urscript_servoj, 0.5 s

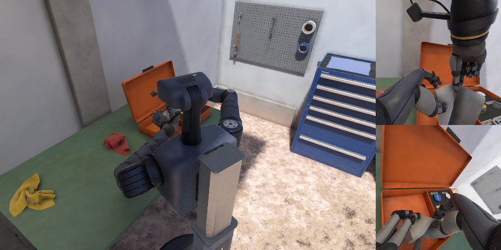R joints 89 47 -83 102 50 -91 81, 613 -253 993, 6 -3 -100, 88 -48 7, 1, tips 12 34 125, 23 48 125, 7 52 125, -10 42 56, -22 42 51. L joints 49 -4 -70 90 -25 -69 113, 589 -201 973, 58 -61 -54, -81 -37 -45, 45, tips 15 -17 124, 24 -77 125, 6 -77 125, -10 -40 66, -21 -39 60. Torso joints 648. Base. Camera -513 429 1803, 66 -48 -58, -59 -81 1
servoj([1.5475, 0.8158, -1.4430, 1.7829, 0.8699, -1.5858, 1.4167]) # right
rq_move(252) # right
set_thumb([0.012, 0.034, 0.125]) # right
set_index([0.023, 0.048, 0.125]) # right
set_middle([0.007, 0.052, 0.125]) # right
set_ring([-0.010, 0.042, 0.056]) # right
set_little([-0.022, 0.042, 0.051]) # right
servoj([0.8629, -0.0762, -1.2217, 1.5635, -0.4389, -1.2013, 1.9731]) # left
rq_move(136) # left
set_thumb([0.015, -0.017, 0.124]) # left
set_index([0.024, -0.077, 0.125]) # left
set_middle([0.006, -0.077, 0.125]) # left
set_ring([-0.010, -0.040, 0.066]) # left
set_little([-0.021, -0.039, 0.060]) # left
set_torso([0.648])
set_base([0.000, 0.000, 0.0000])

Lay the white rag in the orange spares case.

rq_move(255) # right
set_thumb([0.016, 0.050, 0.121]) # right
set_index([0.022, 0.043, 0.123]) # right
set_middle([0.006, 0.046, 0.122]) # right
set_ring([-0.011, 0.042, 0.056]) # right
set_little([-0.021, 0.041, 0.052]) # right
servoj([0.8925, -0.0787, -1.2549, 1.5299, -0.4240, -1.1953, 2.0162]) # left
set_thumb([0.015, -0.018, 0.124]) # left
set_base([0.000, 0.000, -0.0002])
